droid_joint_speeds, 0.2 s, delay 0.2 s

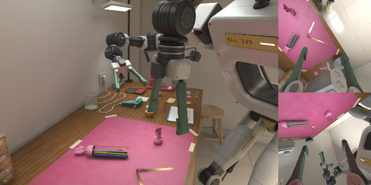R joints 66 71 -32 101 -74 43 35, 473 -339 995, -3 88 -48, -99 3 11, 124. L joints 145 13 -105 90 -81 24 166, 579 101 1051, 0 0 -100, 0 100 0, 124. Torso joints 411. Camera 870 501 1296, -43 -83 -34, -89 46 2

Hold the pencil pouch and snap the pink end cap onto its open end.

[0.53, -0.37, -0.66, -0.19, 0.00, -0.17, -0.29, 0.00, 0.00, 0.00, 0.00, 0.00, 0.00, 0.00, 0.00, 0.00, 0.001]
